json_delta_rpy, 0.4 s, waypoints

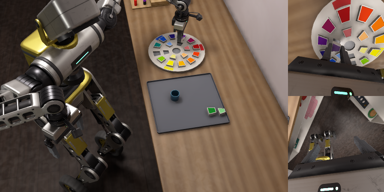R 279 -291 292, 0 0 -100, 0 -100 0, 110. L 253 563 62, 0 0 -100, 19 -98 0, 26. Base. Camera 779 -609 1172, -34 52 -78, 85 52 -3

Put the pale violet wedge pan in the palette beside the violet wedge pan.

{"left": {"position": {"x": -1.0, "y": -0.7, "z": -24.5}, "rotation": {"roll": 0.0, "pitch": 0.0, "yaw": -0.5}, "grip": 0.20}}
